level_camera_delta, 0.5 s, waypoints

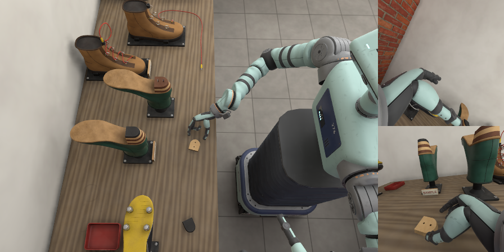R 35 1018 393, -22 61 -76, -96 0 28, 35, tips 13 7 105, 12 72 106, 6 36 63. L 144 543 2, -62 18 76, 77 -2 64, 81, tips 13 10 103, 18 -89 104, 3 -89 105. Camera 1052, 0 92 39, 100 0 0

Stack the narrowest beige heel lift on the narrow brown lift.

R492524470500500500494t500505500i500498500m500500500 L500500500
